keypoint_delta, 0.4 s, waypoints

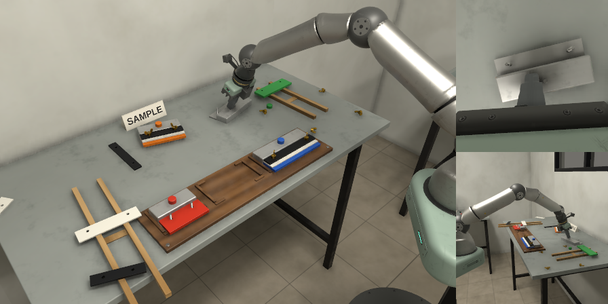R 10 729 1219, -27 92 27, 69 0 72, 0. Camera 768, 0 61 79, 100 0 0

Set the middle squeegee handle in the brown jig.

R512501467504504494504504494
